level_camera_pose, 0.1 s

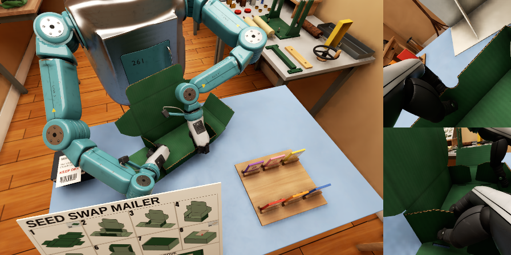R -150 634 342, -44 64 63, 81 0 58, 0, tips 12 40 124, 23 50 125, 4 54 126. L 25 615 329, 0 100 -1, -51 1 86, 0, tips 16 -41 123, 17 -53 123, 4 -52 124. Base. Camera 667, 0 82 57, 100 0 0
R462659335456564563581500558000t500500500i500500500m500500500 L506654332500600499449501586000t500500500i500500500m500500500 B500500500

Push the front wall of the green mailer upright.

R462660337456561566583500556000t506523490i497483492m501489495 L507655333500600500450499587000t501481492i503516492m500504499
